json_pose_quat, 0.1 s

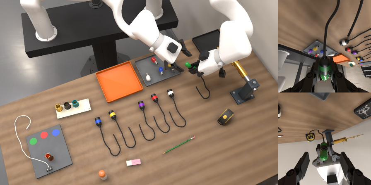R 593 299 162, 51 69 -52, -70 68 22, 76. L 629 345 144, -30 -43 -85, 81 -59 1, 25. Camera 1182 -100 1195, -42 14 -90, 27 96 2
{"right": {"position": [0.593, 0.299, 0.162], "rotation": [0.405, -0.290, 0.822, 0.277], "gripper": 0.076}, "left": {"position": [0.629, 0.345, 0.144], "rotation": [0.130, 0.857, 0.436, -0.243], "gripper": 0.025}}

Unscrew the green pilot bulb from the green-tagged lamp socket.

{"right": {"position": [0.599, 0.304, 0.158], "rotation": [0.407, -0.293, 0.820, 0.276]}, "left": {"position": [0.629, 0.345, 0.145], "rotation": [0.131, 0.857, 0.436, -0.243], "gripper": 0.000}}
